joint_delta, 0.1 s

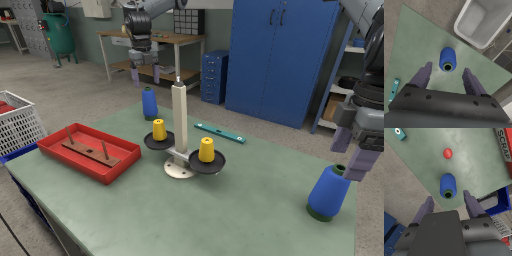R joints -15 9 4 98 -53 -78 -9, 304 -260 903, -1 0 -100, 87 -48 0, 74. L joints 20 10 13 55 -22 -76 -73, 512 387 903, 0 0 -100, 98 19 0, 74. Torso joints 683. Base. Camera 929 255 1171, -76 -38 -52, -45 90 -1

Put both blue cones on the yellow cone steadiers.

R501506493495507507501500 L502501497492502506499500 B500500500
